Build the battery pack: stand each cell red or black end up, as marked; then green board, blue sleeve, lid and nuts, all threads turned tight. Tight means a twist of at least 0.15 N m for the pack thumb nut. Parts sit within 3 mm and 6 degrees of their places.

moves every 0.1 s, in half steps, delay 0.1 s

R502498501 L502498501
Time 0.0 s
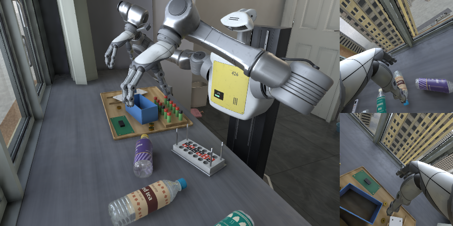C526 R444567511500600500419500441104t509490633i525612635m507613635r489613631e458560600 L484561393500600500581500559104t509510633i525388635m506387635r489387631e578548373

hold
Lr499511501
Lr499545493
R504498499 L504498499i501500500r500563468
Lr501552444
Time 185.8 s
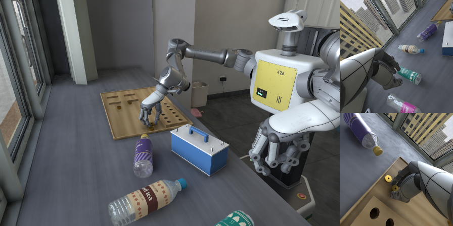C526 R478628476500600500412500452019t515531634i526564636m506569635r489543571e510562578 L552575334500600500600500498023t515469634i526430635m507429636r489457571e649552372

Rt501509498i499499499m500496499r500500498
Rt501509498r500500497
R500488502t501508498i499497499r500500497
R500468502t500508498i500495498m500496498r500500497
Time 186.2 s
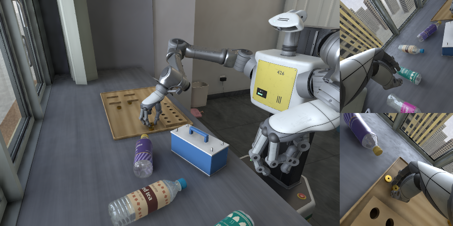C526 R478628476500600500412500452016t516533634i525564635m507568635r489544569e510562578 L552575334500600500600500498023t515469634i526430635m507429636r489457571e649552372

R505446495500496500500t500509498m500495498r500500497e505466495
R516428483500490500500t500509498r500500497
R530430463500480500500t500511497i499495499m500495498r500501497
R541448445500470500500t500510497i499496499r500501497
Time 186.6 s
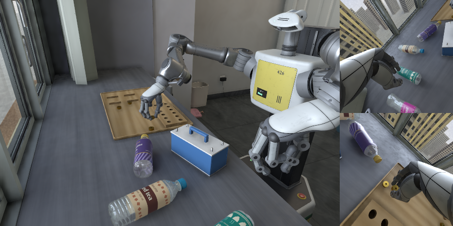C526 R480616474500600499415500447015t516533634i526563635m507567635r489544565e511555578 L552575334500600500600500498023t515469634i526430635m507429636r489457571e649552372

R545466436500464500500t500510497r500501497
R548472432500464500500t500509498r500501497e501486453
R550472432500464500500t500510498m500494498
R550472432500464500500t500509498m500495498r500501499
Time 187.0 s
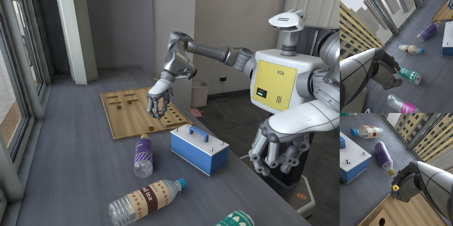C526 R490609459500600500431500427015t516534634i526563635m507567635r489545561e511551569 L552575334500600500600500498023t515469634i526430635m507429636r489457571e649552372

R548472432498464500500t500510497r500501499
R550474432498462500500t500510497
R550474434498462500500t500511497e507494442
R550472434498464500500t500512496i499495498m499494497e510492437
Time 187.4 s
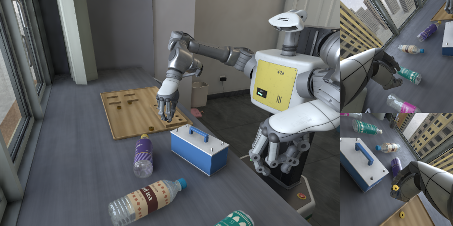C526 R501604444500600500454500411015t516534634i526563635m507567635r489546560e512549558 L552575334500600500600500498023t515469634i526430635m507429636r489457571e649552372

R550472432498464500500t500514496i499494498m499493497e513494435
R550472432500464500500t500514496
R548472434500464500500t500514496i498493498
R548472434498464500500t500514496
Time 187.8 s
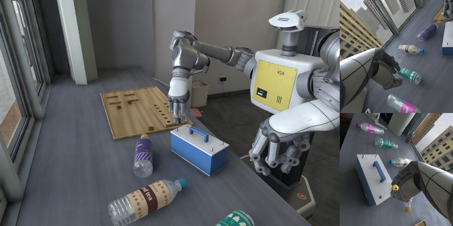C526 R511598429500600501479501402015t516534634i526563635m506567635r489546560e515547545 L552575334500600500600500498023t515469634i526430635m507429636r489457571e649552372

R548474434498464500500t500514496
R550474434498464502500t500514496
R550472432498462502500t500514496
R550472434500462500500t500514496
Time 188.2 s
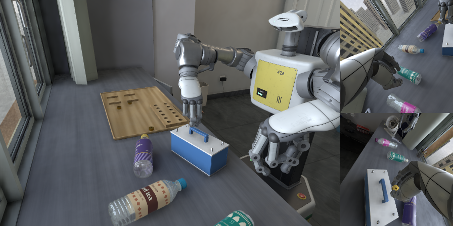C526 R523592412500600500510500401015t516534634i525563635m506567635r489546560e521549525 L552575334500600500600500498023t515469634i526430635m507429636r489457571e649552372

R548480434500464500500t499514496e551512408
R548490434498464502500t499514496e557514405
R541514447498472502500t499514496e548526422
R526548471500482500500t499514496e527538454
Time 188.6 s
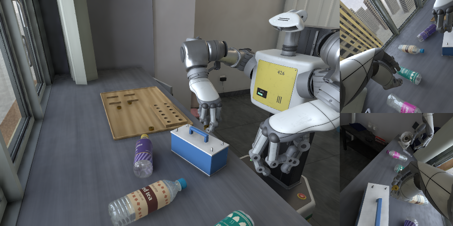C526 R531590399500600500533500406015t516534634i525563635m506567635r489546560e529551511 L552575334500600500600500498023t515469634i526430635m507429636r489457571e649552372

R510560490t499514496
R502550500498498500500t499511497i499494498
R501530504t498509497i500496498m500495498
R501510504t498509497
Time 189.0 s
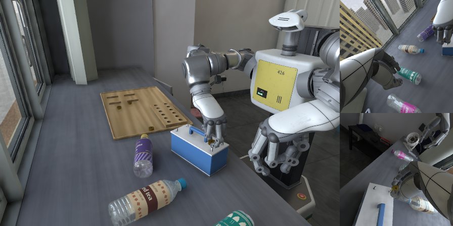C526 R533601397500600500538500408015t516534634i525563635m506567635r489546560e532558506 L552575334500600500600500498023t515469634i526430635m507429636r489457571e649552372

Rt498509497
Rt498509497i499496499
Rt498509497
Rt498509498
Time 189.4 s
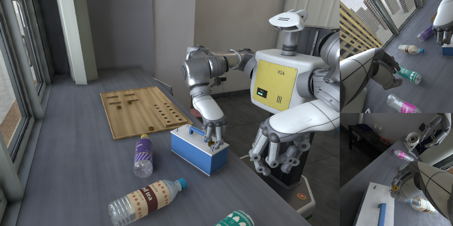C526 R534602396500600500538500408015t516534634i526563635m506567635r489546560e531559506 L552575334500600500600500498023t515469634i526430635m507429636r489457571e649552372

Rt498509498
Rt498509498
R501496506t498510498
Rt498510497
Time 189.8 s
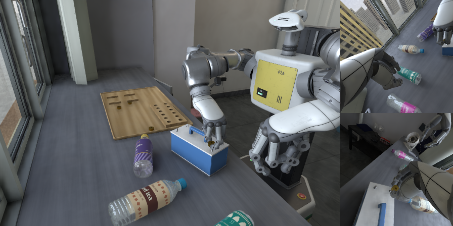C526 R534602397500600500538500408015t516533634i526563635m506567635r489546560e531559506 L552575334500600500600500498023t515469634i526430635m507429636r489457571e649552372

R501498504t497510497
Rt497509497
Rt497509497
R505502505t497509497
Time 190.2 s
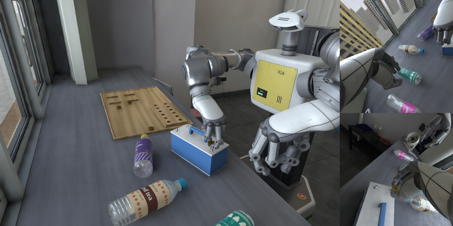C526 R533602397500600500538500408015t516533634i526563635m506567635r489546560e531559506 L552575334500600500600500498023t515469634i526430635m507429636r489457571e649552372

R509506506t497509498
R507506505t497509498
R503502505t497509498
R501502504t497510497
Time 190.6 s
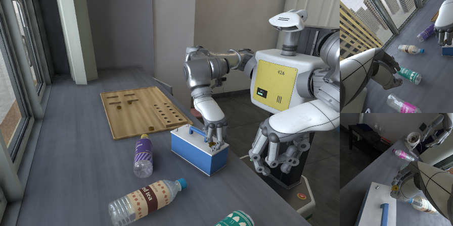C526 R535603397500600500538500408015t516533634i526563635m506567635r489546560e530559507 L552575334500600500600500498023t515469634i526430635m507429636r489457571e649552372

R501502504t497510497
R501504504t497510497
R500504502t497509497
R500504502t496509497
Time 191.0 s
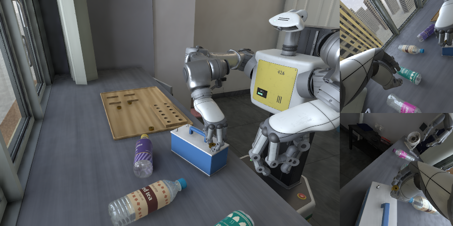C526 R534604397500600500538500408015t516534634i526563635m506567635r489546560e530560507 L552575334500600500600500498023t515469634i526430635m507429636r489457571e649552372

Rt496509498
R503498505t496509498
Rt496510498
Rt496510497
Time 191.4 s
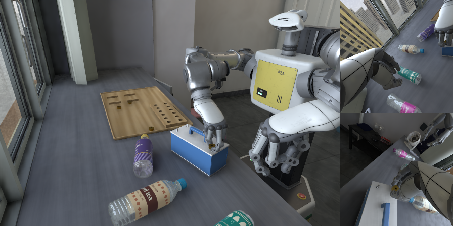C526 R534605397500600500538500408015t516533634i525563635m506567635r489546560e530560507 L552575334500600500600500498023t515469634i526430635m507429636r489457571e649552372

Rt496510497
R501502504t496509497
R502506502500506500500t496509497
R502504502500538500500t496509497e494482511
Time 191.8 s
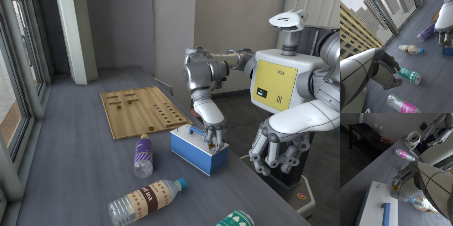C526 R534605397500600500538500407015t516534634i525563635m506567635r489546560e530561507 L552575334500600500600500498023t515469634i526430635m507429636r489457571e649552372

R502500502500574500500t496509497
R501498504500590500500t496510497
R502498502500594500500t496511497i499495499m500493498e521442496
R502498502500594502500t496512496i499493498m500492497
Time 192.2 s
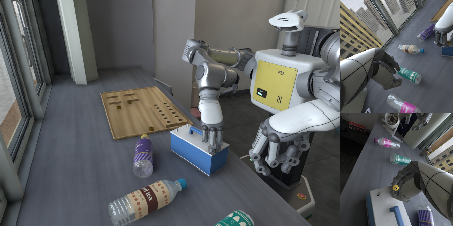C526 R534606397501600501487501401015t516534634i526563635m506568635r489546560e529553511 L552575334500600500600500498023t515469634i526430635m507429636r489457571e649552372

R502498502500594502500t496512497m500491497
R502498502500594502500t496512496
R502498502500594500500t495512496
R501498504500596500500t495512496e575494429
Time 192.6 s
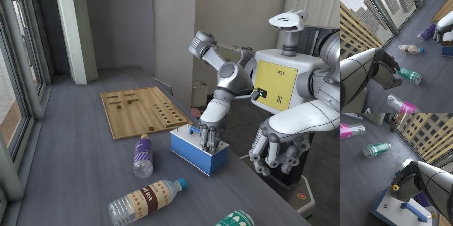C526 R534606396501600500427501432015t516535634i526563635m507568635r489546560e537545505 L552575334500600500600500498023t515469634i526430635m507429636r489457571e649552372

R501498504502590502500t495512496
R503498505502556502500t495512496i498493497
Rt495512496
R503498507502504500500t495512496
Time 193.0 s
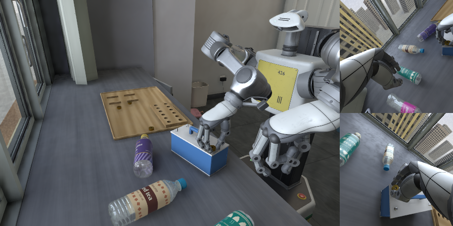C526 R534606396501600499403500476015t516535634i526563635m507568635r489546560e549544494 L552575334500600501600500498023t515469634i526430635m507429636r489457571e649552372

Rt495512496
Rt495512497
R503498507500500500500t496509497i499494498m500494497
Rt499503499i500498499m500498499
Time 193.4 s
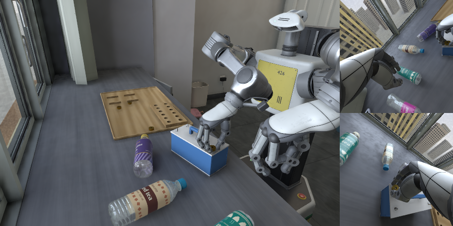C526 R534606396500600500403500477015t516535634i526563635m507568635r489546560e550544493 L552575334500600500600500498023t515469634i526430635m507429636r489457571e649552372

R503496505t500499500i500501500m500501500
hold
Rt500499500i499501500
R501498504t500499500m500500499
Rt500497500i500502500m500502500
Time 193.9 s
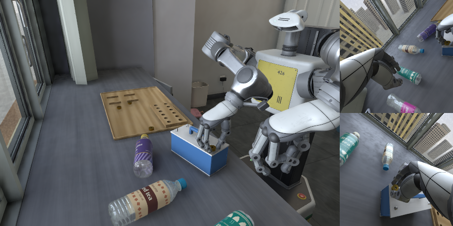C526 R534606396500600500403500477019t516533634i526566635m507570635r489546560e550544493 L552575334500600500600500498023t515469634i526430635m507429636r489457571e649552372

Rt499497500i500503500m500504500
Ri500503500m500503500
Rm500501500
Rt500499500i500503500m500499500r500498504
R502496502i500503500r500499506
